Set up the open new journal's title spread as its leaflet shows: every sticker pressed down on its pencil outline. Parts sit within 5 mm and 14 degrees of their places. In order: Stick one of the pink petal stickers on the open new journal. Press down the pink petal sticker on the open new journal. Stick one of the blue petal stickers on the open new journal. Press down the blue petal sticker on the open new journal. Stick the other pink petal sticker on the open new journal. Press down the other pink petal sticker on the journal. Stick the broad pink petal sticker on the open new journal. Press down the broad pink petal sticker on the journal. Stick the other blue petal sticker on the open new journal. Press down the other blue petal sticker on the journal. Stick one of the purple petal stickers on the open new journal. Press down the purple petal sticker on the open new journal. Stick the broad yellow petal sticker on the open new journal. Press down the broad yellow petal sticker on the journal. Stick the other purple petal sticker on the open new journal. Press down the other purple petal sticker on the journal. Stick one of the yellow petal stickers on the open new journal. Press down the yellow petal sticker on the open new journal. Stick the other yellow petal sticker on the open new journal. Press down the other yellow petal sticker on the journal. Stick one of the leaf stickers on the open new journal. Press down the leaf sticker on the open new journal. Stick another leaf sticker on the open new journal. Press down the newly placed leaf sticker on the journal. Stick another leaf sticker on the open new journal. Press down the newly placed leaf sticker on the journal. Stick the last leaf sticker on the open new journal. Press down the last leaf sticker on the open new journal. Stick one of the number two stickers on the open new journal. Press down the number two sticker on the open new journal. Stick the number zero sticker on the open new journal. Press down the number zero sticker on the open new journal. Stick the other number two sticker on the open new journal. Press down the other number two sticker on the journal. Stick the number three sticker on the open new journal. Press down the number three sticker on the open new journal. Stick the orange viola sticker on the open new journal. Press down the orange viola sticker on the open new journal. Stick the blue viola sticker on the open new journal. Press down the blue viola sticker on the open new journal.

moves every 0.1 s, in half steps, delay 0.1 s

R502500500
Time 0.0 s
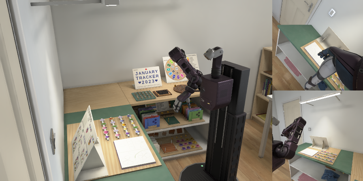C523 R568685609500600500411500455080t513490603i518589604m503590605r489590602l476588586e565613677

R502496500
R502488500e500488500
R502476500e500474500
R502464500e500462498
R502454500e500456500
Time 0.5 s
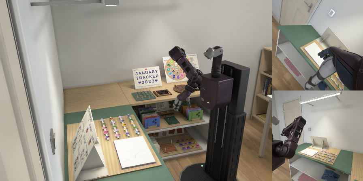C523 R568682609500600500411500455080t513490603i518589604m503590605r489590602l476588586e565611678

R502444498e501452504
R502444498e501454504
R502450500e500456502
R502456500e500456500
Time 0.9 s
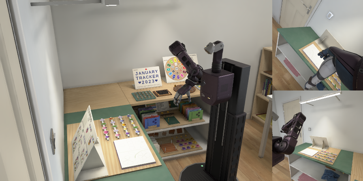C523 R568672609500600500411500455080t513490603i518589604m503590605r489590602l476588586e565602678

R502460500e500456498
R502458500e500456498
R502456500e500456500
R502456500e500456500
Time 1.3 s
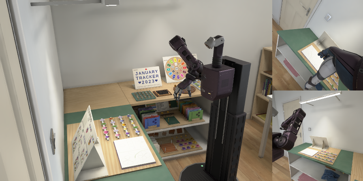C523 R568663609500600500411500455080t513490603i518589604m503590605r489590602l476588586e565593678

R502454498e500454500
R502454498e500454500
R502456500e500454500
R502456500e500456500
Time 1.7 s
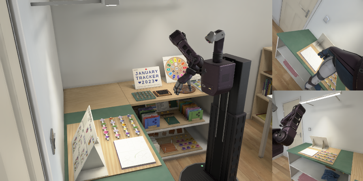C523 R568653609500600500411500455080t513490603i518589604m503590605r489590602l476588586e565583678

R502456500e500456500
R502456500e500456500
R502460500e500456498
R502468498e499458494
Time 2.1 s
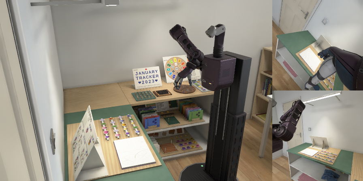C523 R568644609500600500411500455080t513490603i518589604m503590605r489590602l476588586e566574678

R502478498e499470494
hold
hold
hold
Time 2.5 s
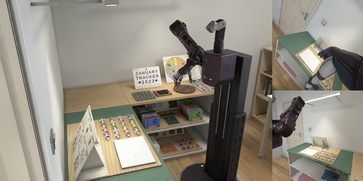C523 R568640609500600500411500455080t513490603i518589604m503590605r489590602l476588586e565568677

hold
hold
hold
B503500503
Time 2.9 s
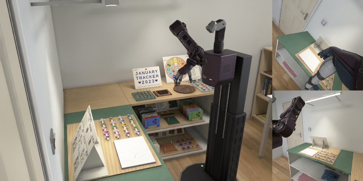C523 R568640609500600500411500455080t513490603i518589604m503590605r489590602l476588586e565568677

B511500512
B523500524
B534500537
B543501547
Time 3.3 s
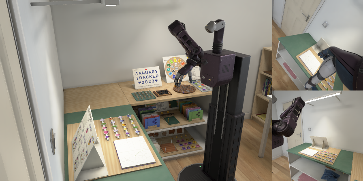C523 R567639603499600499413499451080t513490603i518589604m503590605r489590602l476588586e561568672

B551502554
B557502561
B559502564
B561503566
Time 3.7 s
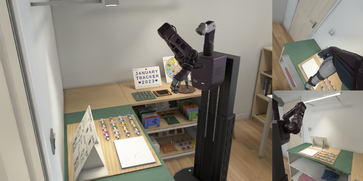C523 R559640579500600500422500437080t513490603i518589604m503590605r489590602l476588586e544568649

B559503564
B556502561
B550501554
B542501545
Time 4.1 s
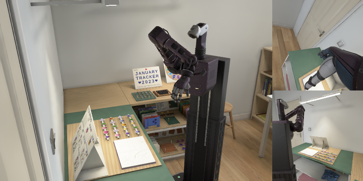C523 R556640551500600500436500423080t513490603i518589604m503590605r489590602l476588586e529568617

B532501535
B523500525
B511500512
hold
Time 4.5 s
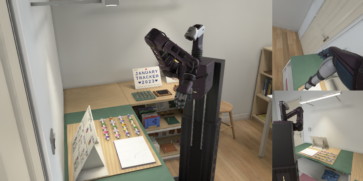C523 R558640537500600500443500418080t513490603i518589604m503590605r489590602l476588586e523568597

hold
hold
hold
hold
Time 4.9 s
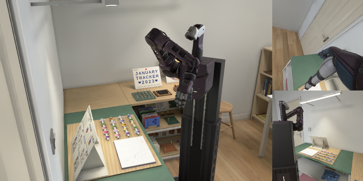C523 R558639538500600499443500418080t513490603i518589604m503590605r489590602l476588586e522568596

hold
hold
hold
hold
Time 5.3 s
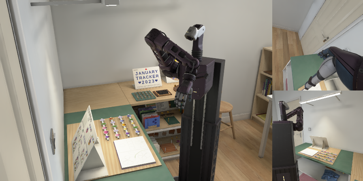C523 R558640537500600500443500418080t513490603i518589604m503590605r489590602l476588586e522568596

Rr500497501
Ri501500500m501500500r500480500l501490505
Ri502500500r501451484l504464503
Rm502500500r502449462l506447484
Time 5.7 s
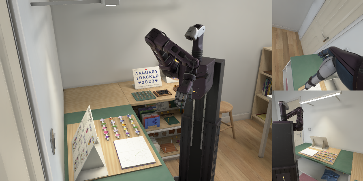C523 R558640538500600500443500418080t513490603i518589604m504590605r489578603l477583588e522568596

Rr502466456l505456462
Rr501489470l502480462
Rl501497479
Rr500500498l500501493
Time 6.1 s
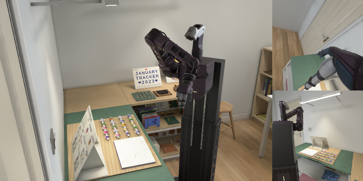C523 R558640538500600500443500418080t513490603i520589604m505590605r491533559l482532554e522568596

Rr500500498
R503498497499500496500
R507492492497502488500l500500499e481512496
R511486485497506476500r500500498e462524494
R509478477495510466500e447538493
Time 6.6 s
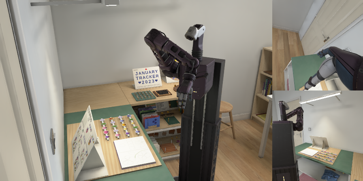C523 R558639537504600499443501418080t513489603i520589604m505590605r491533557l482533551e521569596

R501470469492514455500e432554496
R488460462492520444500e418568499
R466454456490528437500e409584505
R435452453491536432500e405598514
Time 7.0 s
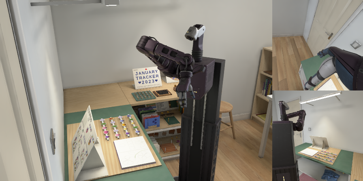C523 R559633531532594493438515423080t513489603i520589604m505590605r491533556l482533550e508579595

R400458454493544428500e404612529
R360470461495552428500e409622542
R326490472496560427500e417628559
R294514492499566431500e428626575
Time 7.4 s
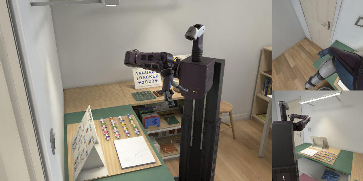C523 R541624521568568472432544442080t513489603i520589604m505590605r491533556l482533550e489601601

R272538517502572434500e442618590
R265560547506574441500
R267574575507574449500
R279580603509572457500e484584606
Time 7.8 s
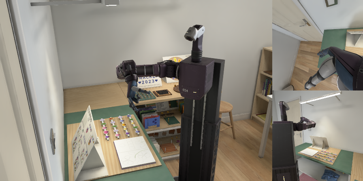C523 R502628521572538442438573470080t513489603i520589604m505590605r491533556l482533550e476624618

R303580621511568465500e495576599
R326578632512564471500e503554598
R357562631512556479500e505526591
R387546623511548485500e506512574
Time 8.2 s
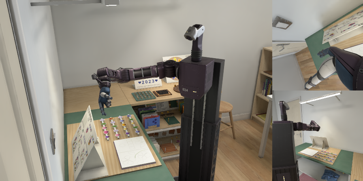C523 R453645546541524412458591505080t513489603i520589604m505590605r491533556l482533550e475637640

R416532602508538490500e507504560
R441522578507528492500e507502543
R466512550505518497500
R485504524
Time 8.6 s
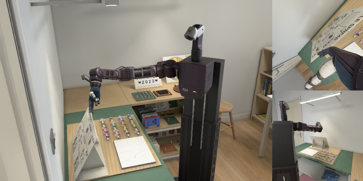C523 R434653566519526405470593519080t513489603i520589604m505590605r491533556l482533550e476639653

hold
R504498499500500500500
hold
hold
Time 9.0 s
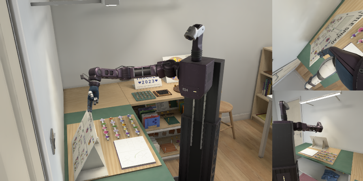C523 R431654571514528405472593523080t513489603i520589604m505590605r491533556l482533550e476639654

hold
hold
hold
R506498499
hold
R504498499
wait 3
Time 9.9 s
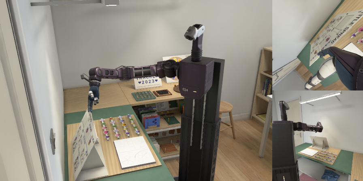C523 R431654571514528405472593523080t513489603i520589604m505590605r491533556l482533550e476639655

R501488496498500502500
R496466491493502508500
R488434482487504515500
R483396477478506523500e495494479
R478360476469510529500e494492471
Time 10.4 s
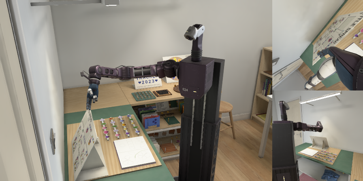C523 R429647569512524404467592519080t513489603i520589604m505590605r491533556l482533550e476638653

R478326482463514535500e492484465
R479290498455518538500e494476462
R483260524445524541500e495472456
R490238559435530541500e494462452
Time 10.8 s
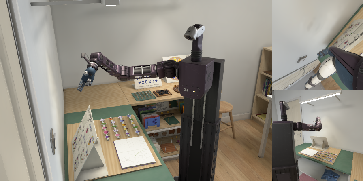C523 R424613566500501400447585501080t513489603i520589604m505590605r491533556l482533550e475634646

R501224600427536540500e498454451
R511230645419540534500e501448447
R519254690411540525500e505440446
R523288730405540514500e511430446
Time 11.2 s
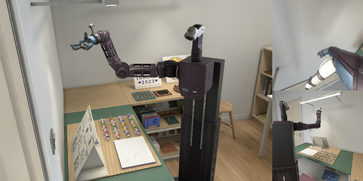C523 R422557585484453413424562481080t513489603i520589604m505590605r491533556l482533550e474625636

R523340757400538503500e516420451
R517398768396532492500e522416458
R507462756396524482500e530412459
R501502729398514471500t516494501e540394467
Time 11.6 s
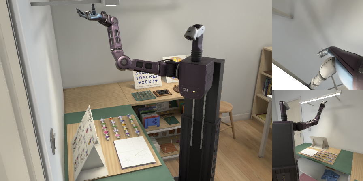C523 R425524636471410466415540467080t497495602i520589604m505590605r491533556l482533550e476610626

R495538683404500462500t520494502e548384477
R479576627412488454500t513497500e555390488
R455604565422478451500t503500500e559402491
R444608506433468453500t499501500e565408498
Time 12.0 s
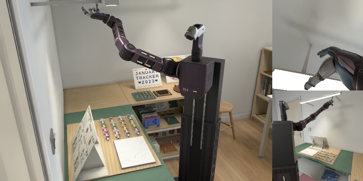C523 R423531677451417527421528445080t515488603i520589604m505590605r491533556l482533550e485590621

R452592457444460457500t496501500e568414504
R470568420455456461500e569422508
R490544398466454466500e568430512
R504524387476454473500e565440517
